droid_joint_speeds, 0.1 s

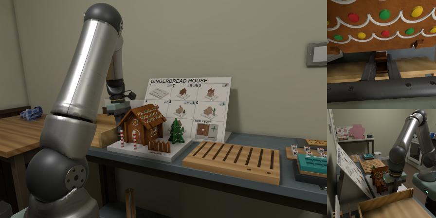R joints 1 25 35 101 -22 63 132, 491 199 54, 1 -10 -99, -100 -1 0, 21. Torso joints 400. Base. Camera -212 -390 299, 87 47 -18, 47 -88 -4

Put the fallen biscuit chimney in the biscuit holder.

[0.09, -0.19, 0.13, -0.24, 0.14, 0.40, -0.13, 0.86, -0.015, 0.000, 0.000, 0.00]
